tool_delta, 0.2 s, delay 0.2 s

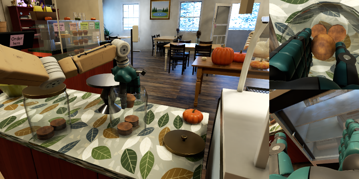R 357 457 -4, 28 17 95, 88 34 -32, 156, tips 0 -96 181, 43 93 184, 14 93 184, -14 93 184, -43 93 184. L -30 372 921, 14 96 23, -38 27 -89, 68, tips 0 76 188, 43 -18 196, 14 -18 196, -14 -18 196, -43 -18 196. Camera 569, 0 35 94, 100 0 0

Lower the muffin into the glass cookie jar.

R500500500500500500500 L498518560500500500485t500496501i500503499m500500500r500500500l500503499
